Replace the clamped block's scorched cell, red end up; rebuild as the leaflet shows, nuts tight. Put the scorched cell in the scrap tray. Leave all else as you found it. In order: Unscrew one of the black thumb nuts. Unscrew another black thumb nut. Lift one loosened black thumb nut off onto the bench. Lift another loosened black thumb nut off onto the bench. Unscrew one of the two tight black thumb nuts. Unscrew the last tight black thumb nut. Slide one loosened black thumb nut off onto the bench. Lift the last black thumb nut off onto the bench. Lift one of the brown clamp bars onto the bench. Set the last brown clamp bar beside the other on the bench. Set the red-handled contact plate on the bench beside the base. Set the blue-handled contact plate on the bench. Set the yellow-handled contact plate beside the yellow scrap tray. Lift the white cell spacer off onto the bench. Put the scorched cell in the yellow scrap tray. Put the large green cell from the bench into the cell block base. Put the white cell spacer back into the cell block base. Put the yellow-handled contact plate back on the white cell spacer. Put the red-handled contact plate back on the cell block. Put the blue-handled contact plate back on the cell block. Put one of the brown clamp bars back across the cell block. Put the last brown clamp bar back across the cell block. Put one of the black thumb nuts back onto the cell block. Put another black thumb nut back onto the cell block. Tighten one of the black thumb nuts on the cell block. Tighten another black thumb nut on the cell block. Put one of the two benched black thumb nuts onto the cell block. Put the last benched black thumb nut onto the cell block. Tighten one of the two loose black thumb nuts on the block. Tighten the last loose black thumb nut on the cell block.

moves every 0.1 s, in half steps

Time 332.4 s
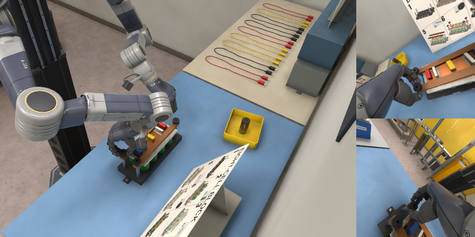C547 R468694391500600499401500512019t515529625i524563626m506563626r490540566l479539560e433617359 L498694437500600500407500537020t515472624i524436626m507438626r490460566l479461560e470668521

R499498502501548498500t501514496i499491497m500493497l501500497e478506485 L497498503500548500500t501490497i498508497m499504497r500500497l501500498
R499496502500588500500r500500497 L497498503500588500500t501486496i498510497m499506496
R499496502500602500500r500500497l501501497 L499498504499604502500t501489497i499508498m500505498r500500497l501500497
R497496501501602498500m499493497e423524467 L500496500501604503500t501488497i499509497m500506498r500500497l501500497
R497496501501594498500r500500497l500500498 L500494500499596502500i499510497
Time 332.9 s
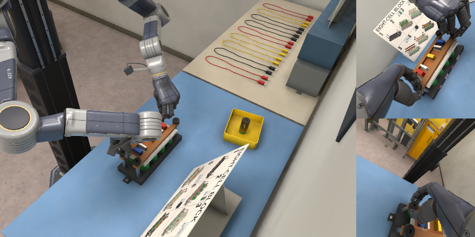C547 R468694391500600499435501576017t515530624i525563625m507563625r490540561l479540555e418623352 L498694437500600501457499590018t515470624i524437626m506438625r490460562l479461556e489650538

R497496501500586500500t502513496r500500497l500500498e423518478 L500494500497586501500r500500497l500500498
R499496504500582500500 L498496499497582501500r500500497l500500498
R499496504501580498500e422516486 L497496501500580500500e563424474
R499496504501580498500r500501498l500501498 L497496501500580500500t500488497m500505498r500499497l500499498
R497496503500582500500e419510495 L495498502499584502500
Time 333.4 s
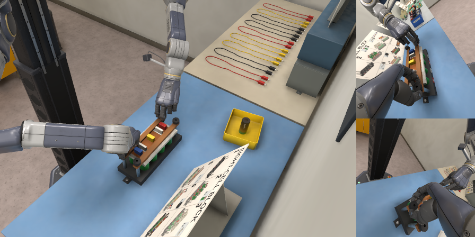C547 R468694391500600499509501600017t515530624i525562625m506561624r490540558l479540553e396627347 L498694436501600502533498594018t515470624i525437626m506439625r490460558l479461553e508628536

R499496504500586500500 L495498502497588501500
R499496504500588500500m500495498r499502499l500501499e427502502 L497498503497590501500r500499499l500499499
R499496504501588498500 L497498503499590502500
R500496504501584498500e443518515 L499498504500586500500t502489497i498508498m500504498r499499499l500499499
R501494503500584500500e450546530 L499498504500584500500t502492498i498506499m500503499r499499499l500499499
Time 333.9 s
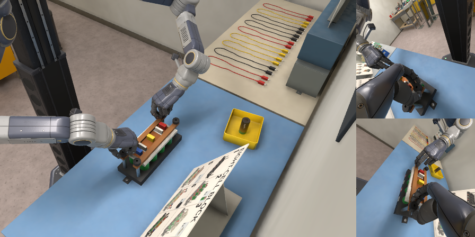C547 R468694391500600499579500561017t514529624i525562625m506561624r490542556l478542551e376630349 L498694436500600500592500539018t514471624i524438625m506439625r490458557l478459552e514627518

R499494502500586500500 L499498502500586500500
R499496502500588500500 L499498502500588500500t502491498i499506498r500499499e512478406
R499496502500590500500e480604587 L499498504500592500500
R497498503498598499500t504514496i498493498m500496499r500501500 L500498504501596498500
R496498505498604499500 L500498504501600498500e494476408
